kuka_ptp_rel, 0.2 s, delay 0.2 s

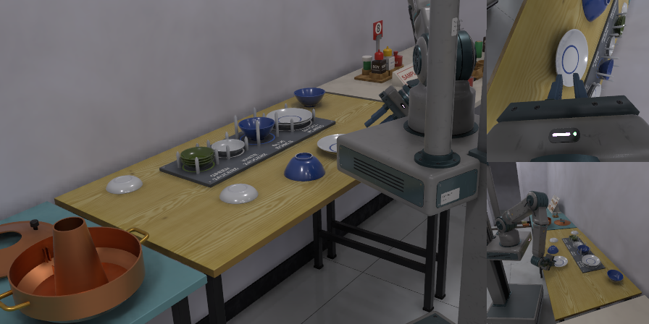R joints 30 52 -14 127 -99 -62 -90, 414 -99 62, 38 68 -63, 31 54 78, 20. Torso joints 572. Base. Camera -896 1017 679, 82 -43 -38, -49 -87 -8

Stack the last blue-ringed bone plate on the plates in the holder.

PTP_REL {A1 0.06, A2 0.21, A3 -0.01, A4 -0.25, A5 -0.32, A6 -0.18, A7 -0.11}
